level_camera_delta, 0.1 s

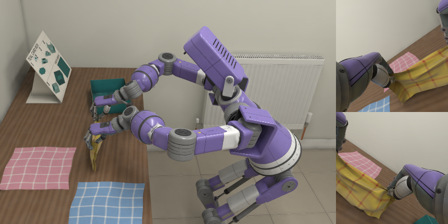R -279 929 1375, -37 93 -4, -93 -37 -8, 0, tips 16 39 124, 22 51 126, 4 49 125, -12 48 122. L -261 929 1180, -36 93 -3, 93 36 9, 0, tips 15 -44 122, 17 -58 126, 5 -53 124, -13 -49 121. Base. Camera 1051, 3 54 84, 100 -6 0

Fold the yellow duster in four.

R521520501500500502500t504531485i497479490m501491495r500500500 L520519502500500502500t503477488i502521491m500506497r500499500 B500500500
